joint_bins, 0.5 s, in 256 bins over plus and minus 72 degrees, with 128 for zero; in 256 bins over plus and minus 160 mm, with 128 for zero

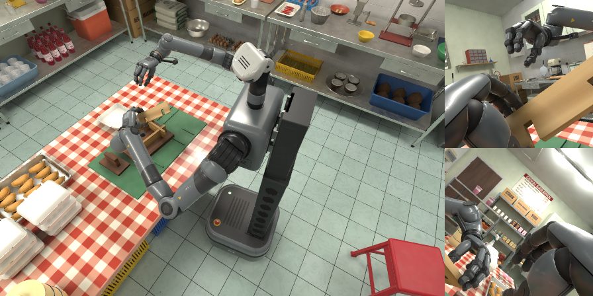R joints 53 54 -28 85 134 -61 -62, 631 -82 1104, 12 67 -73, 5 73 68, 34, tips 17 21 123, 26 72 125, 6 72 124, -13 40 66. L joints 26 39 -19 106 96 -49 -15, 583 37 993, -4 -72 -69, -62 56 -55, 50, tips 16 -13 123, 26 -79 125, 6 -79 124, -13 -42 57. Torso joints 638. Base. Camera -90 713 1920, 21 -57 -80, -93 -38 2

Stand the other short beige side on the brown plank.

114 131 124 154 122 148 132 91 128 128 128 128 128 128 128 128 128 128 128 128 128 128 128 127 129 128 127 93 129 128 128 128 128 128 128 128 128 128 127 127 128 128 128 128
